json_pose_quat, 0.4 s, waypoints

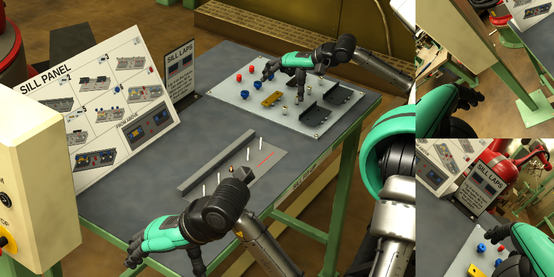R 485 -340 103, 28 -2 -96, 96 -2 28, 96, tips 15 -12 123, 23 106 124, 6 106 125, -10 40 66, -21 38 60. L 352 481 229, 0 0 -100, -100 0 0, 96, tips 15 12 123, 21 -106 124, 4 -106 125, -13 -107 122, -28 -104 102. Base. Camera -46 1108 1029, 38 -72 -59, -88 -47 1
{"right": {"position": [0.485, -0.340, 0.103], "rotation": [0.106, 0.709, 0.691, 0.095], "gripper": 0.096, "thumb": [0.015, -0.012, 0.123], "index": [0.023, 0.106, 0.124], "middle": [0.006, 0.106, 0.125], "ring": [-0.010, 0.040, 0.066], "little": [-0.021, 0.038, 0.060]}, "left": {"position": [0.352, 0.481, 0.229], "rotation": [0.001, 0.707, -0.707, 0.002], "gripper": 0.096, "thumb": [0.015, 0.012, 0.123], "index": [0.021, -0.106, 0.124], "middle": [0.004, -0.106, 0.125], "ring": [-0.013, -0.107, 0.122], "little": [-0.028, -0.104, 0.102]}, "base": [0.000, 0.000, 0.000]}

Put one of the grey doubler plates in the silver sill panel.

{"right": {"position": [0.420, -0.388, 0.069], "rotation": [-0.004, 0.763, 0.646, 0.001], "ring": [-0.010, 0.041, 0.066], "little": [-0.022, 0.039, 0.060]}}
